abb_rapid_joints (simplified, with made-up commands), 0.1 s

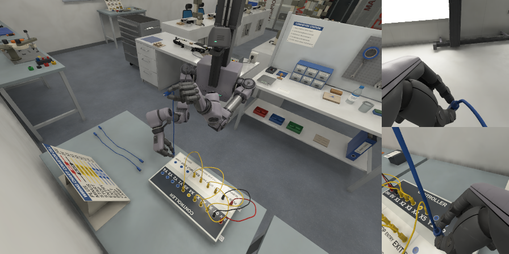R joints 49 -16 84 19 -97 27, 650 -18 182, -17 63 -76, 99 11 -13, 2, tips 14 34 124, 21 56 126, 5 45 64, -12 42 58, -28 39 53. L joints 65 -15 87 50 -29 -22, 703 17 610, 70 -71 11, -4 -19 -98, 1, tips 14 -33 124, 21 -55 125, 5 -44 67, -12 -42 59, -27 -39 54. Torso joints 338. Base. Camera 1150 278 936, -68 -27 -68, -42 90 6
T_ROB_R: MoveAbsJ [49.4,-15.8,84.0,19.4,-97.1,27.4], v10, fine, tool0;
T_ROB_R: g_MoveTo 1.9;
T_ROB_R: Set_thumb [14.5,33.6,124.4];
T_ROB_R: Set_index [21.2,56.4,126.3];
T_ROB_R: Set_middle [5.0,44.7,64.1];
T_ROB_R: Set_ring [-11.6,41.7,57.8];
T_ROB_R: Set_little [-27.5,39.3,52.8];
T_ROB_L: MoveAbsJ [65.5,-15.3,86.8,50.0,-29.0,-21.9], v10, fine, tool0;
T_ROB_L: g_MoveTo 1.4;
T_ROB_L: Set_thumb [13.7,-33.4,124.4];
T_ROB_L: Set_index [21.2,-55.5,125.4];
T_ROB_L: Set_middle [5.0,-44.1,66.7];
T_ROB_L: Set_ring [-11.6,-42.0,58.6];
T_ROB_L: Set_little [-27.4,-38.7,54.0];
Set_torso [338.4];
Set_base [0.0,0.0,0.0];

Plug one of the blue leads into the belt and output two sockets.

T_ROB_R: MoveAbsJ [49.5,-15.3,84.1,19.8,-97.4,27.3], v20, fine, tool0;
T_ROB_R: g_MoveTo 0.0;
T_ROB_R: Set_thumb [16.8,41.9,122.2];
T_ROB_R: Set_index [20.2,48.0,123.7];
T_ROB_R: Set_middle [5.0,44.7,64.0];
T_ROB_R: Set_ring [-11.4,41.0,58.4];
T_ROB_R: Set_little [-27.1,38.6,53.4];
T_ROB_L: MoveAbsJ [65.5,-15.8,86.5,49.8,-28.7,-22.1], v20, fine, tool0;
T_ROB_L: g_MoveTo 0.1;
T_ROB_L: Set_thumb [15.3,-38.5,123.3];
T_ROB_L: Set_index [21.2,-50.8,123.8];
T_ROB_L: Set_middle [5.0,-44.2,66.0];
T_ROB_L: Set_ring [-11.8,-41.9,58.1];
T_ROB_L: Set_little [-27.6,-38.6,54.1];
Set_base [1.5,-15.0,0.9];
